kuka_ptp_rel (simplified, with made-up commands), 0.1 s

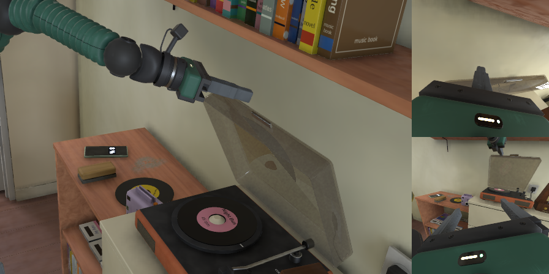R joints 81 43 8 135 58 82 -15, 322 -282 1019, 69 72 -7, 70 -64 33, 110. L joints -19 39 15 63 93 -42 88, 778 -6 1263, 94 17 -29, 18 -98 0, 0. Torso joints 643. Base. Camera 656 -939 1626, 5 89 -45, 100 -1 9

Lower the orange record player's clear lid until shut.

R: PTP_REL {A1 -0.03, A2 -0.02, A3 0.02, A4 0.02, A5 0.05, A6 -0.03, A7 0.01}
L: PTP_REL {A1 0.23, A2 -0.68, A3 2.32, A4 0.37, A5 4.49, A6 -2.63, A7 -3.47}
